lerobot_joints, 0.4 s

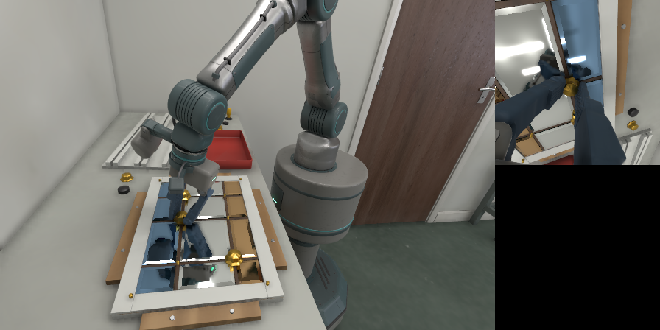R joints -42 30 98 -16 48 169, 498 351 35, 19 -10 -98, 87 -45 22, 22. Torso joints 44. Base. Camera 440 808 405, -17 -86 -48, -99 15 8
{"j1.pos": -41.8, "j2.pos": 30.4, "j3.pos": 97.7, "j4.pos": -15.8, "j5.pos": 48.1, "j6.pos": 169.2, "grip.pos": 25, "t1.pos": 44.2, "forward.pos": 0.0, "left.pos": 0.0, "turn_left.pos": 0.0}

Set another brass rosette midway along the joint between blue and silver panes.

{"j1.pos": -41.7, "j2.pos": 30.5, "j3.pos": 97.5, "j4.pos": -15.6, "j5.pos": 48.2, "j6.pos": 169.0, "grip.pos": 37, "t1.pos": 44.3, "forward.pos": 0.1, "left.pos": 0.0, "turn_left.pos": 0.0}
